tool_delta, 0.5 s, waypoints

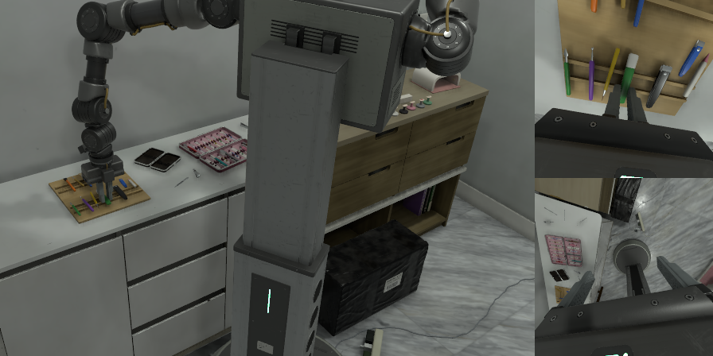R 312 556 1660, 0 100 0, 91 0 -41, 110. L -423 1027 1447, 0 100 0, 80 0 60, 13. Base. Camera 1828, 3 54 84, 100 -6 0

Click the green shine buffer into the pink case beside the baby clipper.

R500500500 L502560471500500498487 B500500500
